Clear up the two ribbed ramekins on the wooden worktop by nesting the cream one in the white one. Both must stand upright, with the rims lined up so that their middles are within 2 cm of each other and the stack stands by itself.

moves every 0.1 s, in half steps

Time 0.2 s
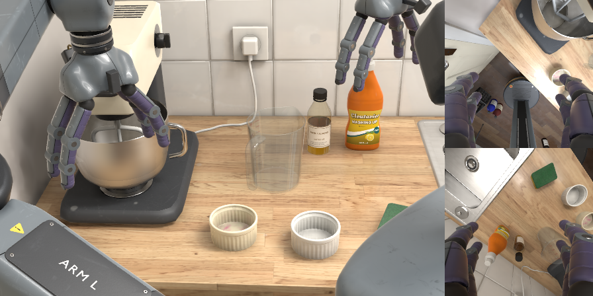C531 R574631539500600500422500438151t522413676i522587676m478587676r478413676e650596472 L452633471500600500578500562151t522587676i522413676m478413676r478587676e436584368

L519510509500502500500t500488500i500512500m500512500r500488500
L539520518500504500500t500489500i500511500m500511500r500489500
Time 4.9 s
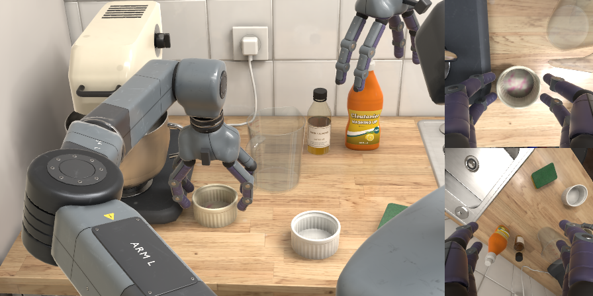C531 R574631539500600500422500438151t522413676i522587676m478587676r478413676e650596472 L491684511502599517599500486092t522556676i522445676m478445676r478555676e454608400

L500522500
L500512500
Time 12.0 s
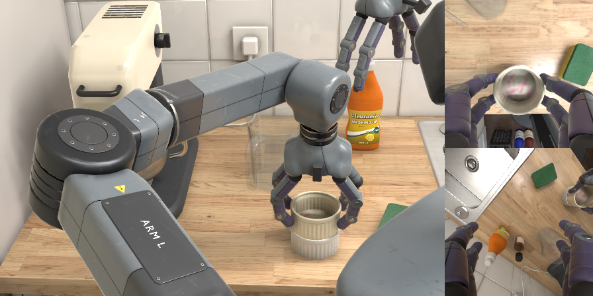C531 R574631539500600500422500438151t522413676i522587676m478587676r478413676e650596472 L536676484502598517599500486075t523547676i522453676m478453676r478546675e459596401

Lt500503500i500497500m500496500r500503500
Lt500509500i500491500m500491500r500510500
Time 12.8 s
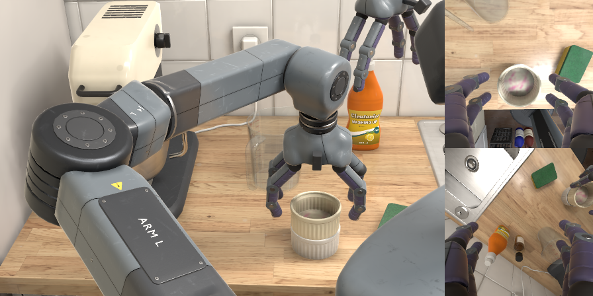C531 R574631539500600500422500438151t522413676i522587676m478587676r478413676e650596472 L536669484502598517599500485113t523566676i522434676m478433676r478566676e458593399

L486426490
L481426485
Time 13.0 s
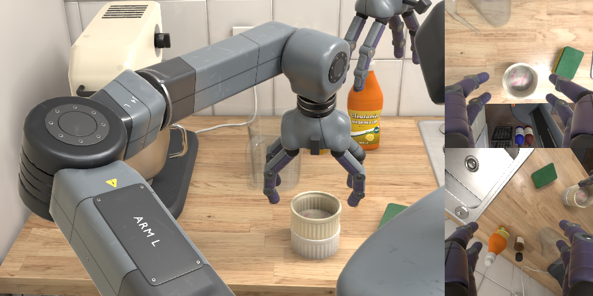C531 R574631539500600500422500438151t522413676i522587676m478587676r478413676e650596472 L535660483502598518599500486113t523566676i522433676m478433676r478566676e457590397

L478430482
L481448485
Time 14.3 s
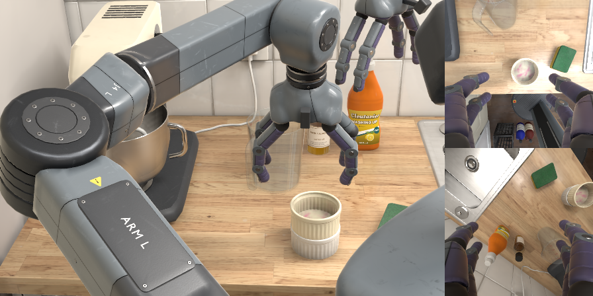C531 R574631539500600500422500438151t522413676i522587676m478587676r478413676e650596472 L531649480502598517599500486114t523566676i522433676m478433676r478566676e454586393

hold
hold
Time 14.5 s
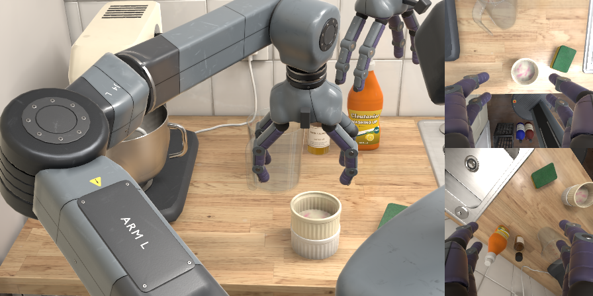C531 R574631539500600500422500438151t522413676i522587676m478587676r478413676e650596472 L531649480502598517599500486114t523566676i522433676m478433676r478566676e454586393

hold
hold
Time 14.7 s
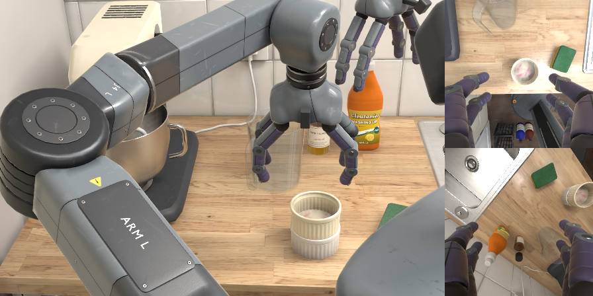C531 R574631539500600500422500438151t522413676i522587676m478587676r478413676e650596472 L531649480502598517599500486114t523566676i522433676m478433676r478566676e454586393

hold
hold
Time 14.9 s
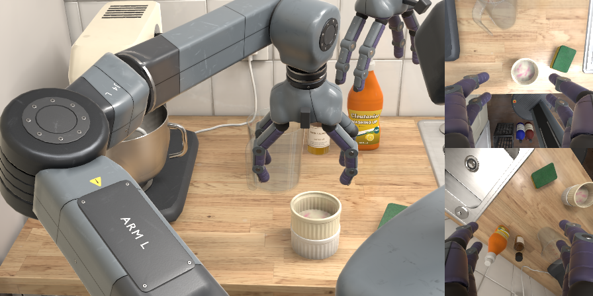C531 R574631539500600500422500438151t522413676i522587676m478587676r478413676e650596472 L531649480502598517599500486114t523566676i522433676m478433676r478566676e454586393

done
